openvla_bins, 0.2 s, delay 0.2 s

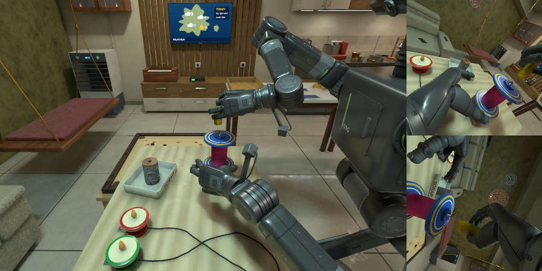R 50 -74 679, -48 2 88, -85 21 -47, 21, tips 15 27 125, 24 64 126, 6 64 125, -10 42 56, -22 41 51. L 38 92 636, 16 -10 98, 98 8 -16, 96, tips 15 12 123, 24 -106 124, 6 -107 125, -10 -40 66, -21 -39 60. Base. Camera 537, 0 -88 -47

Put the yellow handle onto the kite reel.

128 133 130 129 127 128 16 128 128 128 128 128 128 128 128 128 128 128 128 128 128 128 128 128 128 128 128 128 255 128 128 128 128 128 128 128 128 128 128 128 128 128 128 128 128 128 128
